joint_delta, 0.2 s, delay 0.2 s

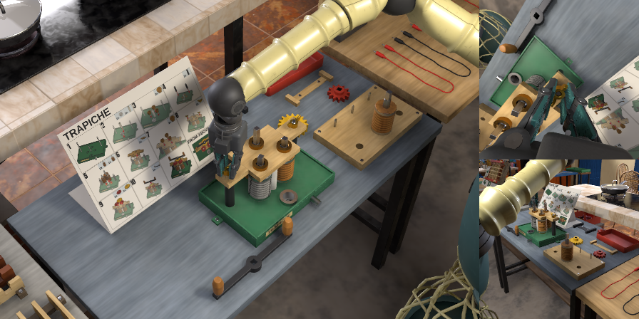R joints 114 -5 70 77 -61 -75 -34, 708 297 167, -1 0 -100, 95 31 0, 18. Torso joints 581. Base. Camera 43 1128 1407, 40 -52 -75, -80 -61 0

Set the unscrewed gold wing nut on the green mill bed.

R506501502500502499500482 B500500500
